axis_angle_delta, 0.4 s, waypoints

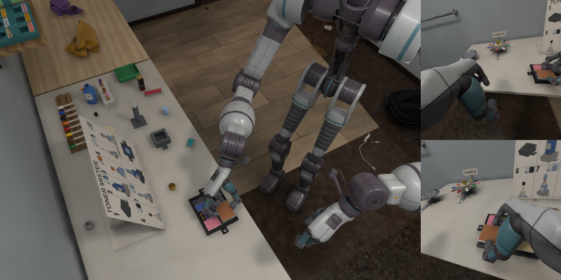R 695 -20 31, 23 60 -77, 91 -42 -6, 29, tips 24 24 136, 25 92 136, 9 56 79. L 629 239 125, 4 -33 -94, -100 -4 -2, 26, tips 24 -26 133, 25 -90 135, 9 -54 93. Base. Camera 1131 240 1166, -47 -36 -81, -62 78 1

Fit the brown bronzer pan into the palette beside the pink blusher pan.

right position: 0.0 0.0 -0.8; rotation: 0.61 -0.52 0.60 0.1; gripper: 1.4; thumb: 0.0 0.5 -0.1; index: 0.1 -0.5 -0.2; middle: 0.0 -0.1 0.1
left position: -0.1 0.0 0.0; rotation: -0.09 0.99 0.07 0.3; gripper: 2.6; thumb: 0.0 0.0 0.0; index: 0.0 0.0 0.0; middle: 0.0 0.0 0.0
base: 0.0 0.0 0.0
